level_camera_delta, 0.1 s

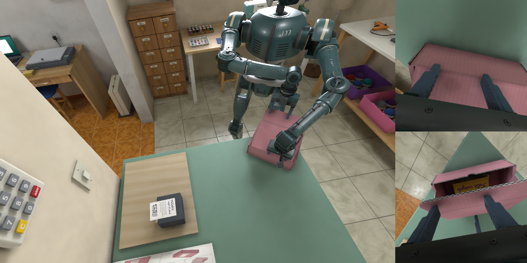R 354 712 663, -9 99 -14, 87 0 -50, 76. L 330 832 492, 13 96 23, -86 -1 51, 70. Base. Camera 1727, -6 78 63, 100 8 0

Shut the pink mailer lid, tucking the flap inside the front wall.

R514536516503499499501 L501508501500500499500 B500500500
